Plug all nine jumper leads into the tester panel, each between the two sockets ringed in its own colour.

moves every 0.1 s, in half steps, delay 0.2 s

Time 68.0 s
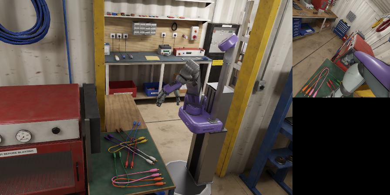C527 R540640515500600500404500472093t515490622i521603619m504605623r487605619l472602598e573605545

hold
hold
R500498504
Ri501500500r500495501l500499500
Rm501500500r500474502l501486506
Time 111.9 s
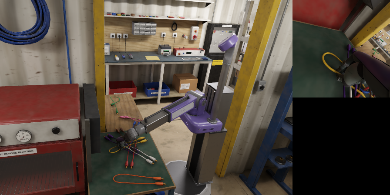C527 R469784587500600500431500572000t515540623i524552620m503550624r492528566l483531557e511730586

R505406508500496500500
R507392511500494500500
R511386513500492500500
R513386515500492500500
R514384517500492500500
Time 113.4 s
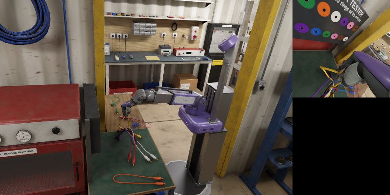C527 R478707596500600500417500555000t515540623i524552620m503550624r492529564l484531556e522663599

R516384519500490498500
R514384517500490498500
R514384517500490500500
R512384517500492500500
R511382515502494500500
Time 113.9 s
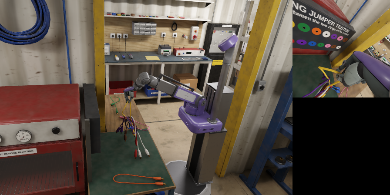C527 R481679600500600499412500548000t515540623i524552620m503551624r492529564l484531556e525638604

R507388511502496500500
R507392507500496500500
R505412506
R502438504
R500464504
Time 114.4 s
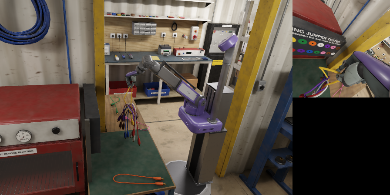C527 R483652602500600500410500543000t515540623i524552620m503551624r492529564l484531556e526615606

R502484504
hold
hold
hold
hold
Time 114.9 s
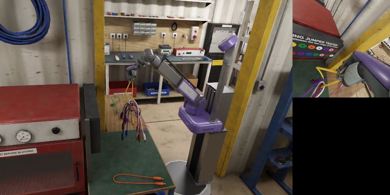C527 R483646602500600500410500543000t515540623i524552620m503551624r492529564l484531556e526612606

hold
hold
hold
hold
hold
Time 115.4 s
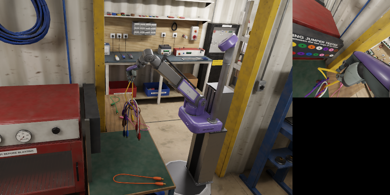C527 R483646602500600500410500543000t515540623i524552620m503551624r492529564l484531556e526612606

hold
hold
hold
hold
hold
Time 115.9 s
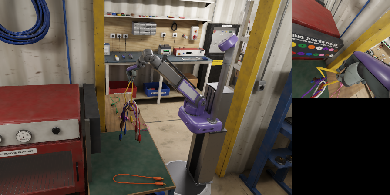C527 R483646602500600500410500543000t515540623i524552620m503551624r492529564l484531556e526612606

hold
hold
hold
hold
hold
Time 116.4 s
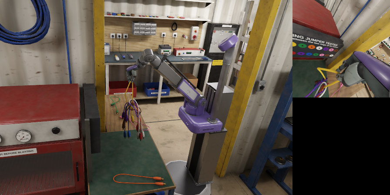C527 R483646602500600500410500543000t515540623i524552620m503551624r492529564l484531556e526612606

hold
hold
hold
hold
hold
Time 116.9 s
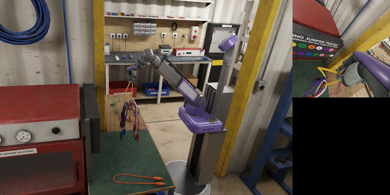C527 R483646602500600500410500543000t515540623i524552620m503551624r492529564l484531556e526612606

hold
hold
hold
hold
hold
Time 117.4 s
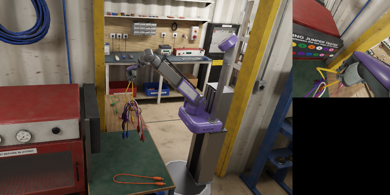C527 R483646602500600500410500543000t515540623i524552620m503551624r492529564l484531556e526612606

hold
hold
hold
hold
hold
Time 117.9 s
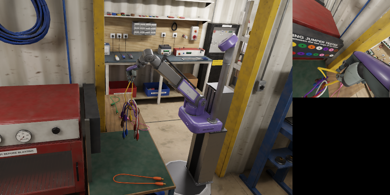C527 R483646602500600500410500543000t515540623i524552620m503551624r492529564l484531556e526612606

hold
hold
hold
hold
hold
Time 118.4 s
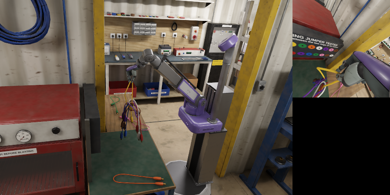C527 R483646602500600500410500543000t515540623i524552620m503551624r492529564l484531556e526612606

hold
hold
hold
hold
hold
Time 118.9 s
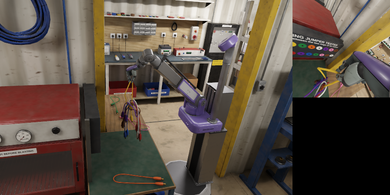C527 R483646602500600500410500543000t515540623i524552620m503551624r492529564l484531556e526612606

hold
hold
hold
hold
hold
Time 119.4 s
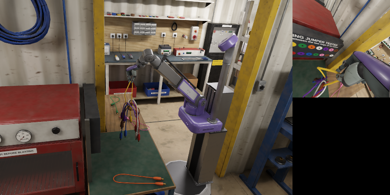C527 R483646602500600500410500543000t515540623i524552620m503551624r492529564l484531556e526612606

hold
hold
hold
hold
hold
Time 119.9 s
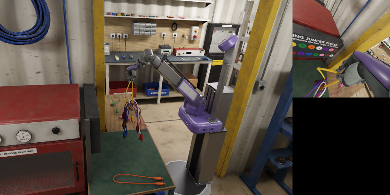C527 R483646602500600500410500543000t515540623i524552620m503551624r492529564l484531556e526612606

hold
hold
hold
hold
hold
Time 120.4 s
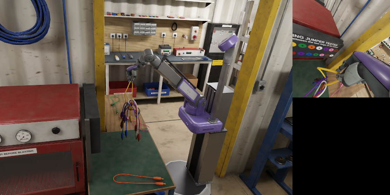C527 R483646602500600500410500543000t515540623i524552620m503551624r492529564l484531556e526612606

R502462504
R502444504
R502506504
R502578504
R500526504
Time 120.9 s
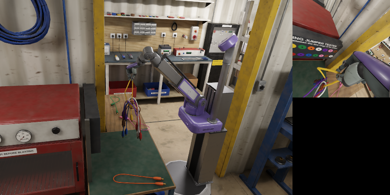C527 R483640602500600500410500543000t515540623i524552620m503550624r492529564l484531556e525608606

R500434504
R503466506
R505560506
R500556502
R500480502
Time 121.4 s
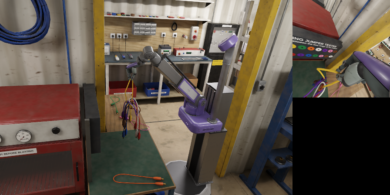C527 R483646602500600500410500543000t515540623i524552620m503550624r492529564l484531556e526615606

R502448504
R505472506
R502488504
R502492504
hold
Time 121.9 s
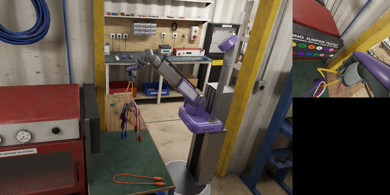C527 R483647602500600500410500543000t515540623i524552620m503551624r492529564l484531556e526612606

hold
hold
R503496506
hold
hold
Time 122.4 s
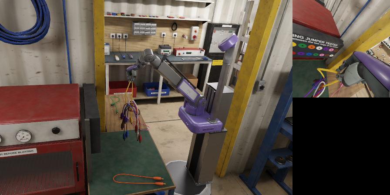C527 R483646602500600500410500543000t515540623i524552620m503551624r492529564l484531556e526612606

hold
hold
hold
hold
hold
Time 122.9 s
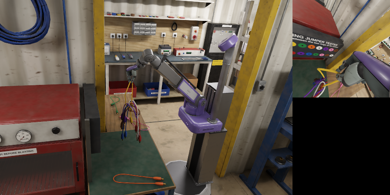C527 R483647602500600500410500543000t515540623i524552620m503551624r492529564l484531556e526612606

hold
hold
hold
hold
R504440504508500515500
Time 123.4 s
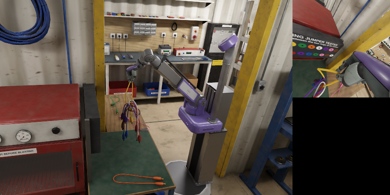C527 R483647602500600500410500543000t515540623i524552620m503551624r492529564l484531556e526612606

R508388501515500531500t504529484i496487494m502484490l500500502
R512358501520500540500t506536478i495483492m501480487
R510392501518500536500l500500501
R504538502512500525500t505536478m498479487
R502666502t505535478i495483492
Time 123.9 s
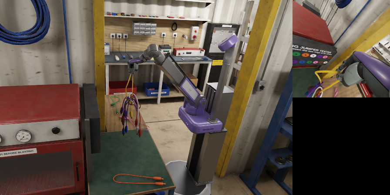C527 R483626602479597510412477542000t516542622i524552620m506550624r492529564l483531557e535600601

R500558504
R500374504
R505442506
R504618504
R500550502
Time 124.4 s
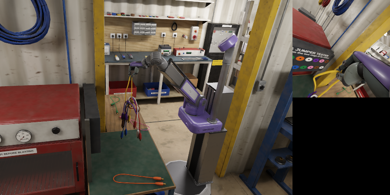C527 R483626602472595513414469541000t516542622i524551620m507551624r492529564l483531556e537606600

R500356504
R507338505t505536478
R507466505
R500566502
R500576502
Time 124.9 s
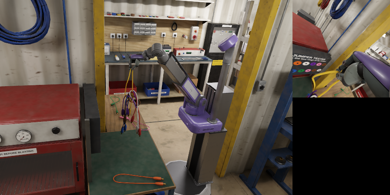C527 R484622603472595513414469541000t516542622i524552620m507551624r492529564l483531556e537602600

R503552506
hold
hold
hold
hold
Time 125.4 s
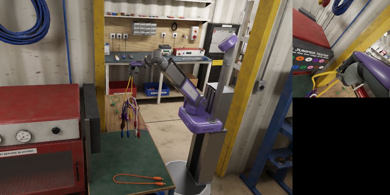C527 R483636603472595513414469541000t516543622i524552620m507551624r492529564l483531556e537613601

hold
hold
R502492502
hold
hold
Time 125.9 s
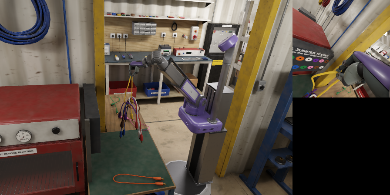C527 R483636602472595513414469541000t516543622i524552620m507551624r492529564l483531556e537612601

hold
hold
hold
hold
hold
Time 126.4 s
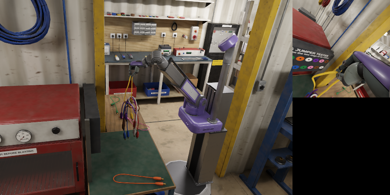C527 R483636602472595513414469541000t516543622i524552620m507551624r492529564l483531556e537612601

hold
hold
hold
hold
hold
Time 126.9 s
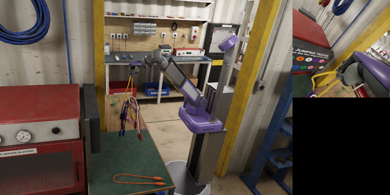C527 R483636602472595513414469541000t516543622i524552620m507551624r492529564l483531556e537612601

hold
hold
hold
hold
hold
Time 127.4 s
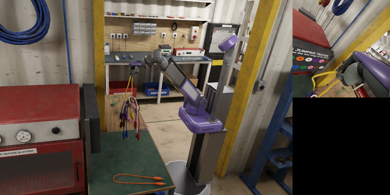C527 R483636602472595513414469541000t516543622i524552620m507551624r492529564l483531556e537612601

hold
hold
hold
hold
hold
